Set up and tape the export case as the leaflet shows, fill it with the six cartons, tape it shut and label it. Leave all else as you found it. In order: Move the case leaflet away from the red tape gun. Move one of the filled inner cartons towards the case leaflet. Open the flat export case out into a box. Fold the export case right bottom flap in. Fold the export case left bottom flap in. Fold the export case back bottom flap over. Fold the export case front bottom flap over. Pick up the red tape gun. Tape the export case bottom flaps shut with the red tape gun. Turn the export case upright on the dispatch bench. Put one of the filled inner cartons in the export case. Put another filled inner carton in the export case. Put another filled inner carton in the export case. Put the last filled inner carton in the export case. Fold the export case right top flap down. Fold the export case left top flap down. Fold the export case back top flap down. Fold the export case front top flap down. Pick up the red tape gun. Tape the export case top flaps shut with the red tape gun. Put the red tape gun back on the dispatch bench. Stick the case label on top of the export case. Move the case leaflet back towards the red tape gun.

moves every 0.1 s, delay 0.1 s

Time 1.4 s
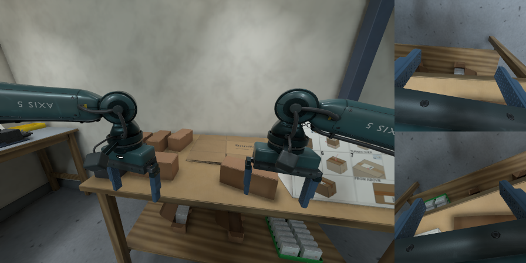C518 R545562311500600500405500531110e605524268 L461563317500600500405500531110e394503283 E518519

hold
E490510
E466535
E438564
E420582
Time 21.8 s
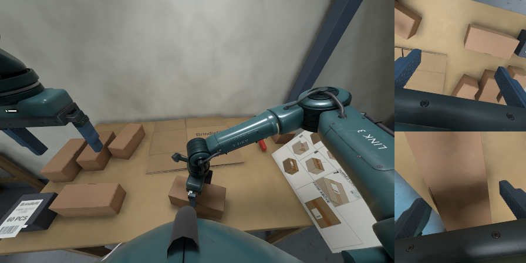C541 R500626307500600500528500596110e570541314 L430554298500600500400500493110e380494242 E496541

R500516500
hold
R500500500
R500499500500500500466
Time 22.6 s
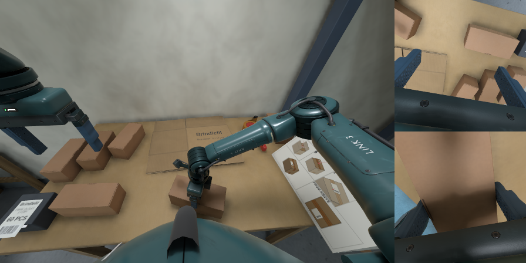C541 R500632307499600500528500596090e569544314 L430554298500600500400500493110e380494242 E496541

hold
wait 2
R500487501
R504474501500502500500
R522468502500509500500e527476495 Le500500500
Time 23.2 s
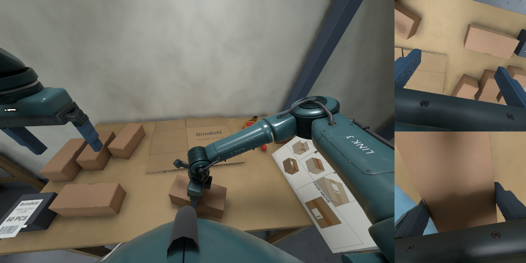C541 R501628307500600500528500596089e570541313 L430554298500600499400500493110e380494242 E496541

R544471503500517500500e546475488
R555473504500522500500
R556475503500523500500
R556479503500523500500
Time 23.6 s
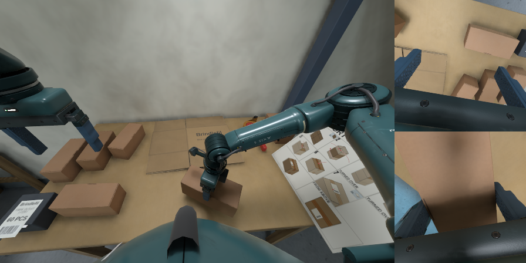C541 R516619308499600500547500588089e586534309 L430554298500600500400500493110e380494242 E496541

R556483503500522500500
R557488504500522500500
R556493504500522500500
R557499504500523499500e540503455
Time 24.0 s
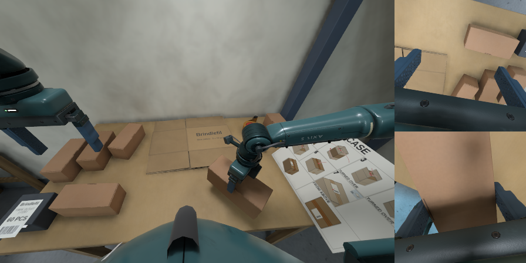C541 R539612310499600500573501568089e609531294 L430554298500600499400500493110e380494242 E496541

R557505504499522499500e533505456
R557511504500522500500e530509454
R556516504500522500500
R557519504500523500500
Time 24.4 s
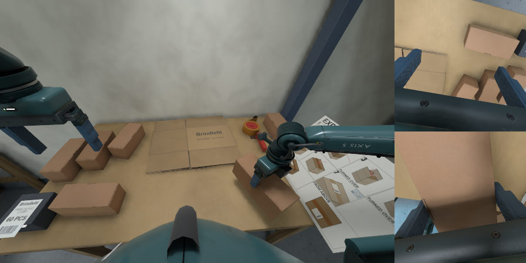C541 R563613312499600500591501541089e625534274 L430554298500600500400500493110e380494242 E496541

R555521503500521499500
R544522503500517499500
R530524502500512499500
R515523501500506500500
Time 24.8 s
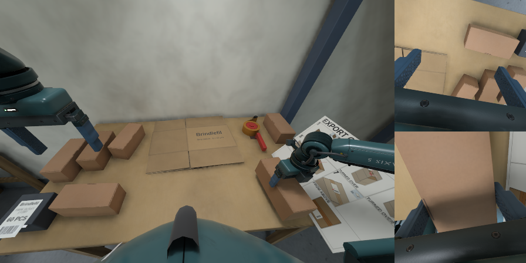C541 R587624313499600500600501510089e631539260 L430554298500600500400500493110e380494242 E496541

R505522500500502500520
R500513500
hold
hold
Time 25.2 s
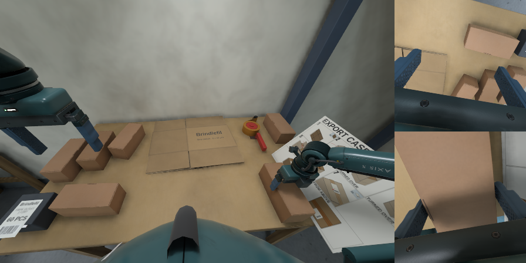C541 R589632314499600500600501506104e630540261 L430554298500600500400500493110e380494242 E496541

hold
hold
R500484500
R499468500
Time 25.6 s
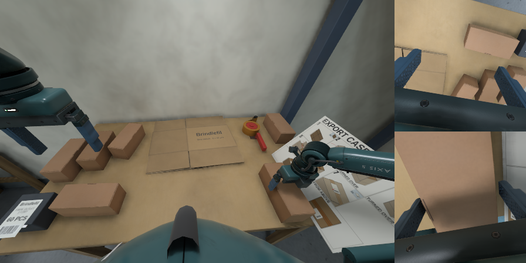C541 R589631313500600500600500506109e630540261 L430554298500600500400500493110e380494242 E496541

R499461500
R500465500
R500477500
R500492500
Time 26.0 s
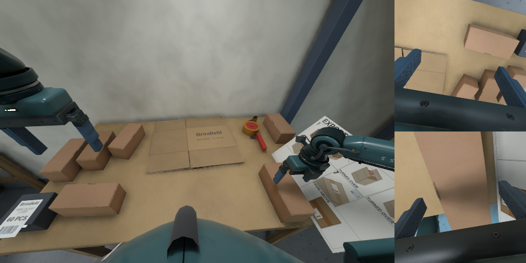C541 R589616314500600500600500506109e632539255 L430554298500600500400500493110e380494242 E496541

hold
hold
R494496511501499501500 L492515496502500491460
R489493522502499503500 L484529491505500483460e463559471
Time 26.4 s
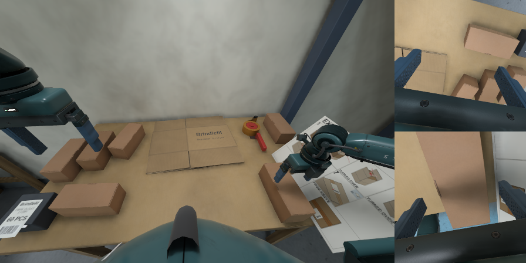C541 R589616314499600500600501506109e632539255 L429555298501600500400501493110e380494242 E496541

R485491525503499503500 L481533490505501481460
R487491522503499503500 L486528492505501484460
R491494520502499503500 L490523494504501486460
R491494522503499503500 L491523495504501487460e496599489
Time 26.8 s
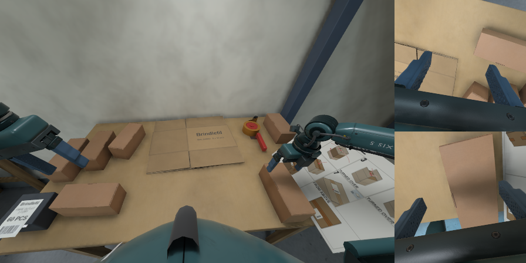C541 R584612324495600504600505508109e630537262 L423568294527596507404527495077e366523231 E496541

R486491526503499503500 L489525499503500489460e507586493
R484490530504499504500 L488528504503499491460e512565491
R484492532504499504500 L491528512504499494460e510538492
R484495532504499504500 L493530519504498497460
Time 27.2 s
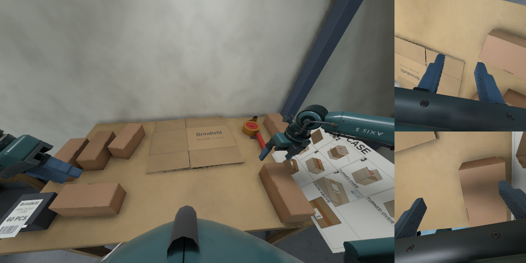C541 R578608335490599508599510510109e627536270 L419579295542590512410543497041e368559227 E496541

R484497531504498504500 L496531526504498500464
R484499530504498504500 L497531532504498503500e498495511
R486502528504499504500 L499530536504497506500e501504522
R487503527504499504500 L500529539504497507500
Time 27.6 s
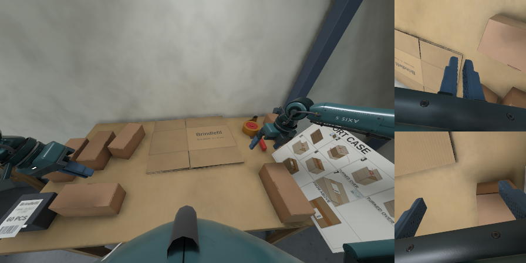C541 R571607348484598513598515513109e622535279 L417592306541590517409542497005e369563228 E496541

R486505527504499504500e486502519 L502530546504496510500
R485508528504499504500e485502519 L504532553504495513500
R486511529504499503500 L506531557504495515500
R486513530504498504500 L507529557504495515500
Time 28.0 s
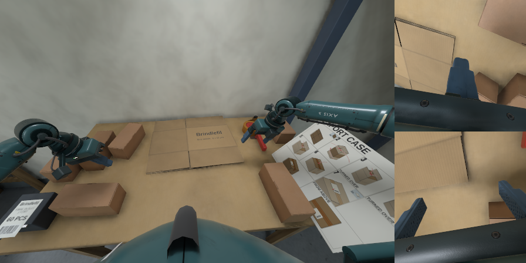C541 R565610360478596518597519515109e616536287 L419606326526594523404528494000e373571244 E496541

R485514530504498504500 L506526554504495515500
R484517530505499504500 L506526553503496515500
R484518530505499504500 L506526552503496515500
R485518530504499504500 L506525552503495514500
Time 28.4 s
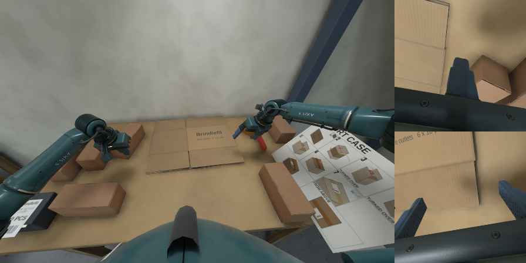C541 R558618374471593523595525519109e606543297 L422619351501596528401505488000e390581269 E496541

R485518530504499504500 L506525552504495514500
R485518529505499504500 L506525551504496514500e537493540
R489513521504499503500 L504518538503497511500e527489531
R495506510 L501507519502498506500e513492516
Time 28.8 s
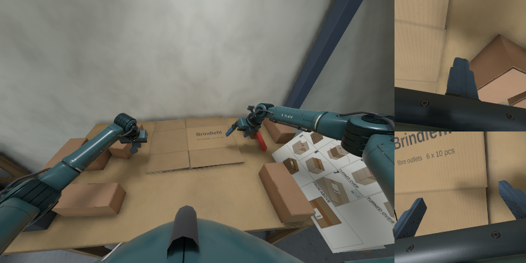C541 R552624384466590527593529522109e598549302 L425629369483594531402488484000e402580281 E496541

L498500504
hold
hold
hold
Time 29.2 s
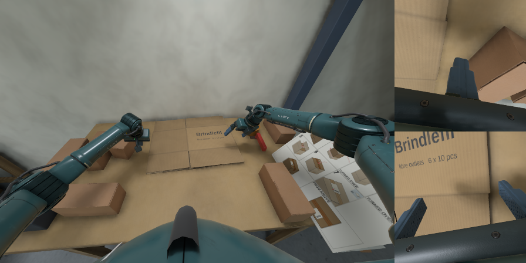C541 R551625386465589528593529522109e595551303 L425629371480593532403485482000e405578285 E496541

R499519501 L500520501e501499501
R497536501 L499538501e505503501
R496542500 L499541501
R497533501 L499532501
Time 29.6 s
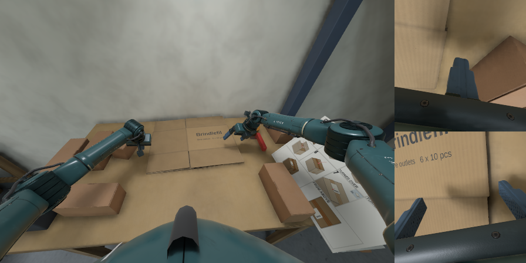C541 R550635386465590528593529522109e592555304 L424639371480593532403485482000e406579285 E496541

R498523500 L500522500
R499514500 L501514500
R500507500 L500507501
hold
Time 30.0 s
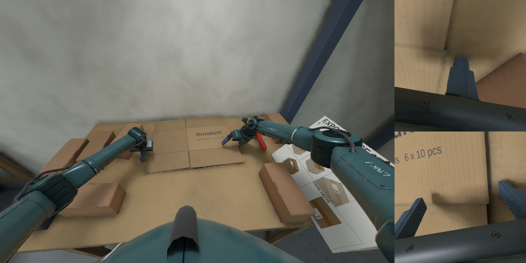C541 R550643386465589528593529522108e587562305 L424648371480593532403485482000e409582285 E496541

hold
hold
L500502500
L500503500
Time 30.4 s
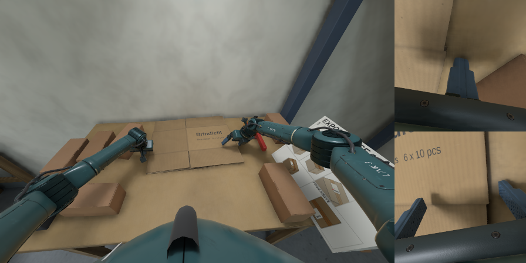C541 R550644386466590528593529522109e587562305 L424648372480593532403485482000e409582285 E496541

L501503500
hold
hold
R493500500 L506501501
R487499499 L512501502
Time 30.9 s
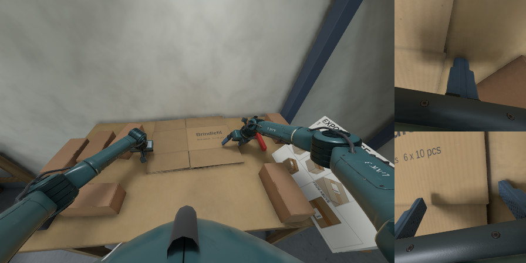C541 R550644386466590528593529522109e587562305 L424649372480593532403485482000e410582285 E496541

R482499498 L517501502
R486499499 L516501502e506496507
R489499499 L513501502500500499500
hold
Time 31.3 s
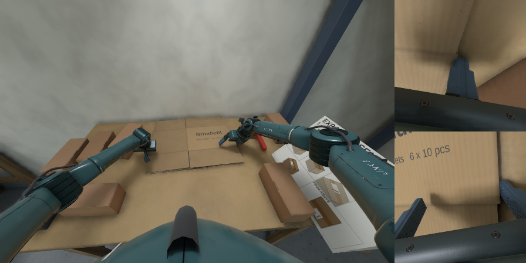C541 R546643386467590529594528521110e586561306 L428649372478592531403483481000e412581287 E496541

R490499499500498502500
hold
hold
R480499497 L523501503
R471497496 L531501504
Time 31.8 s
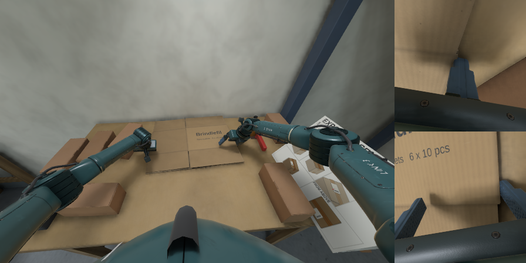C541 R546643386468590529594527521110e586561306 L428649372477592531403482481000e412580288 E496541

R469491496 L533501504
R469484496
R469480495
R469477494 L532501503
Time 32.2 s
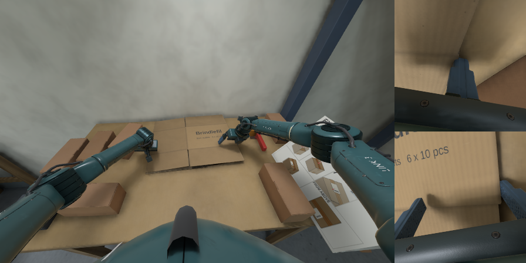C541 R545640386472591530595523519110e586558307 L428649372473591530405478479000e414580289 E496541

R476475491497495507500 L529501499
R485473487496495507500 L526501494
R490470484495496507500 L524501489
R490467483494497506500 L522501486
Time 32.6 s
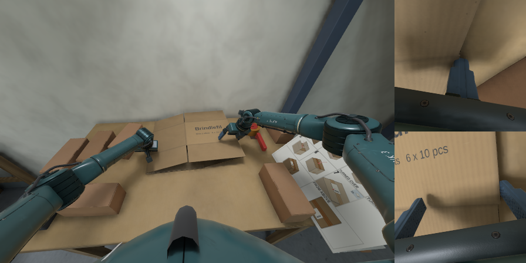C541 R544630384472591529595523520110e591551306 L429648371474592531404480480000e412581288 E496541

R485467482494497505500e509480498 L522501485
R481468481494497504500e506481499 L524498485500502494500
R476466479493498504500e505482498 L536483486500504490500
R471465477493498504500e501482499 L549466488502506484500e495499498
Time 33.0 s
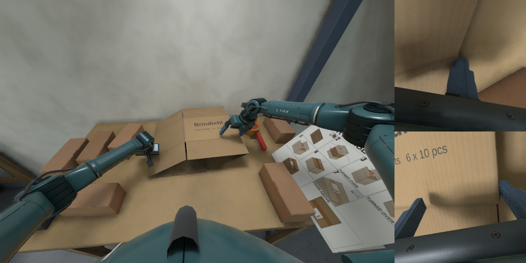C541 R543616379470593523595526519110e596542304 L433648365477592531403483481000e408582284 E496541

R468467476493498503500 L550455489503508478500e484496491
R467476475493498501500 L547453488504510473500e479497486
R463487475493499497500 L539457487505512470500
R463495476493500493500 L530464487506513470500
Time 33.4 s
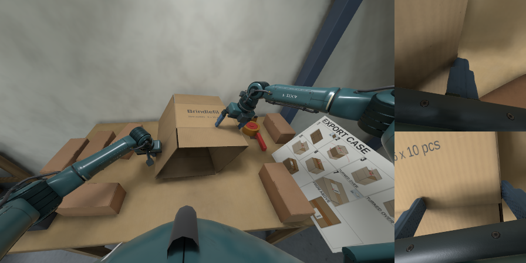C541 R533597371462591515592535519110e599534303 L445636359501594533401505488000e401582280 E496541

R461503478493501490500 L517473488506512470500
R456500483495501492500 L502487490504511472500
R454495489 L490494494503509475500
R457496491499500498500 L487495497504507478500
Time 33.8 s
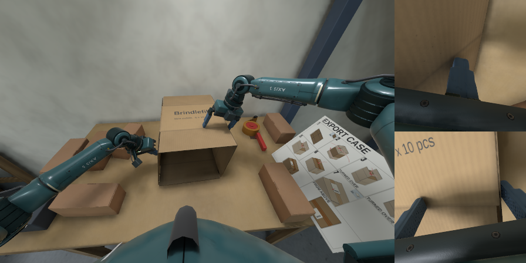C541 R518593362467594506593532516109e590530306 L451627353541584535410543504000e391582269 E496541

R473507495 L493495500503504486500
R488515498 L499496501502502494500
R497514500
R500510500
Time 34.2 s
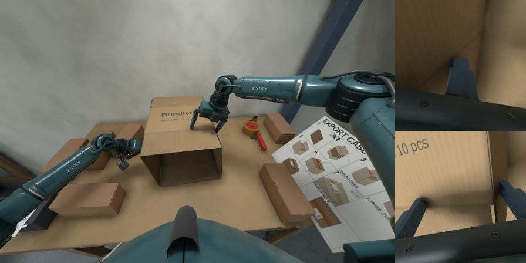C541 R507594360468595505594531516110e582530310 L447627353559573534420559511000e388583264 E496541

R500510500
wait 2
R500511500
R500512500 L501494501
L489480499
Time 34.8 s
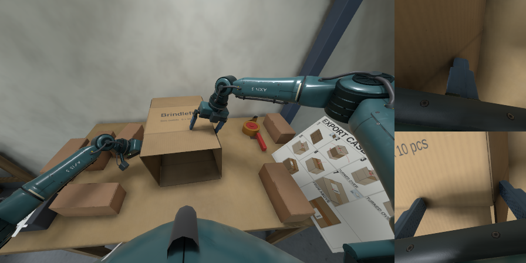C541 R506594360468594506594531516110e582530310 L446627353559573534420559511000e388583264 E496541

L478463498501500500500
L478453498500498505500
L490449499498497509500
L499443500497496513500
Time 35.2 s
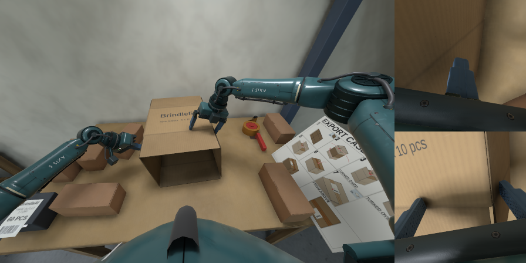C541 R506595360467594506593532516110e582530311 L440614352557574535419558511000e383577262 E496541

L502441501497495515500
L504444501498495514500
L507448502498495513500
L521468503498496509500
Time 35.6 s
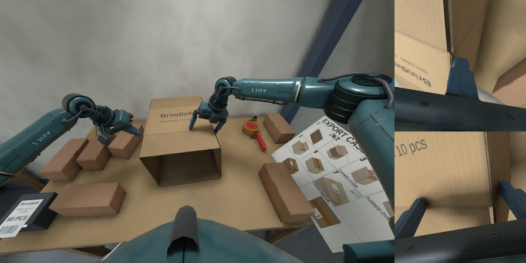C541 R506595360467594506593532516110e582530310 L440589352539585536409541504000e382565271 E496541

L536488506499498505500
L544502507e527506527
L543508507
L533516506
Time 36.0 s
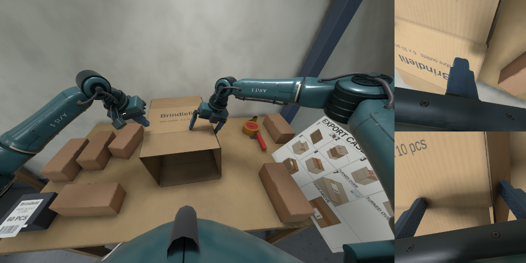C541 R506595360467594506593532516110e582530310 L453581354530588536405532499000e390562283 E496541

L520520504
L510523502
L505521502
L503514502
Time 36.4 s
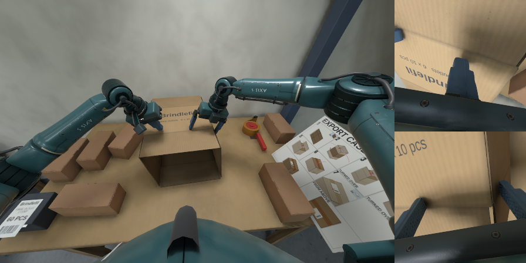C541 R506595360467594506593532516110e582530310 L463588355530588536405532499000e396566286 E496541

L501507501
hold
hold
L501509501
R502508500 L501511501
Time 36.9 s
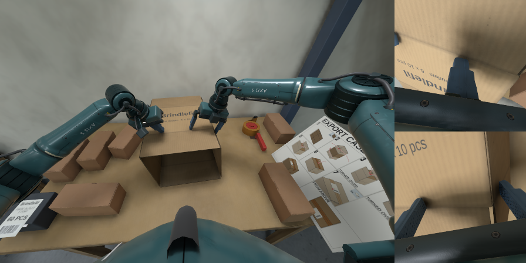C541 R506595361467594506593532516110e582531311 L463590355530588537405532500000e396567286 E496541

R505497501 L500512501
R507484501 L500512501
R508473502 L499512501
R507471502
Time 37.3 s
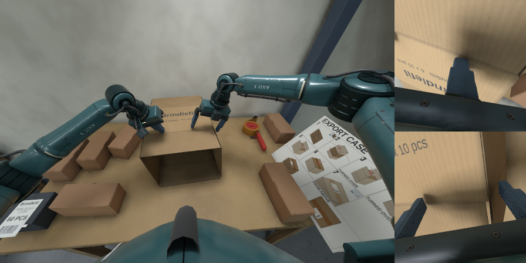C541 R508590360468595506594531516109e583529310 L464590355530588538406533500000e396567286 E496541

R505483502e505499498
R502494502e505515500
Re503526502
Re501528502
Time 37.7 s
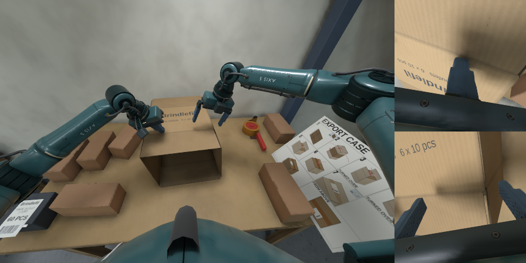C541 R510584361468595506594530516109e585529309 L464590355530588538406533500000e396567286 E496541

Re500529502
Re498529501 Le501503499
Re497527500
Re493527501
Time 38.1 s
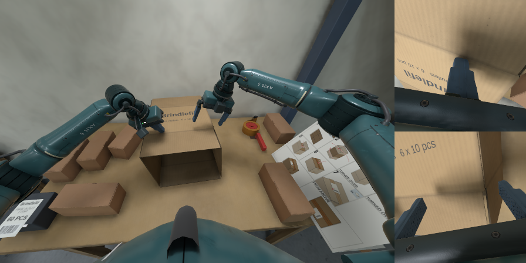C541 R510583361468595506594531515109e585541310 L464590355530588537406533500000e396567286 E496541

Re492527500
Re491527499
R499502501e489526499
Re487527498
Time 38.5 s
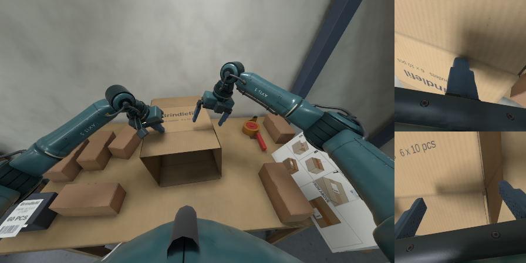C541 R510583361468595506594531515109e582552310 L464590355530588537406533500000e396567286 E496541

R499499502500502501482e487523498
R499482503500512505500e498509498
R499464502500522510500
R504463497499525514500
